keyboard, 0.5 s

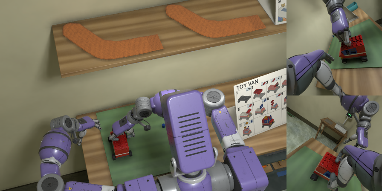R -92 1470 833, 2 100 -1, -98 2 -22, 24, tips 16 19 107, 17 72 108, 6 45 64, -10 43 57. L -246 1469 853, 0 100 0, -70 0 -72, 96, tips 16 13 123, 23 -106 124, 6 -106 125, -10 -40 65. Base. Camera 2361, 0 81 59, 100 0 0

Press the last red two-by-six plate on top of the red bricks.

R> r10 w1 thumb 1 0 -1 index 0 -2 0 middle 0 0 5 ring 0 0 6 L> d16 r4 s3 i1 q6 x20 thumb 0 -17 1 index 0 17 1 middle 0 13 0
